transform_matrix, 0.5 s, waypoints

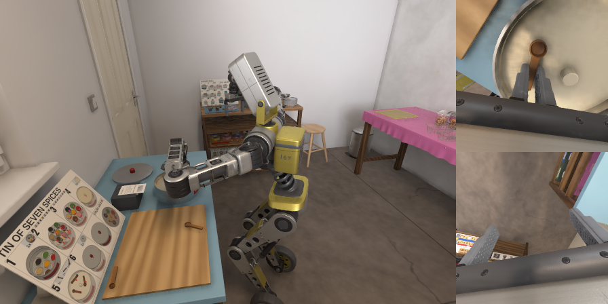R 330 -340 1077, 0 0 -100, 53 85 0, 110. L 394 212 870, 0 0 -100, 87 -49 0, 11. Base. Camera -204 1027 1508, 36 -83 -43, -92 -38 -4
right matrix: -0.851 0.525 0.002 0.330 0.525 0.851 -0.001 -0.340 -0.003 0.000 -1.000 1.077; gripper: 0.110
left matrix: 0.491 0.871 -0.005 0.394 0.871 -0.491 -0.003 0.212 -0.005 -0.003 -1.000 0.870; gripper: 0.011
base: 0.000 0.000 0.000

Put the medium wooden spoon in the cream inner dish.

right matrix: -0.851 0.525 0.002 0.330 0.525 0.851 -0.002 -0.340 -0.003 0.000 -1.000 1.077
left matrix: 0.492 0.871 -0.004 0.394 0.871 -0.492 -0.003 0.212 -0.005 -0.002 -1.000 0.869; gripper: 0.030
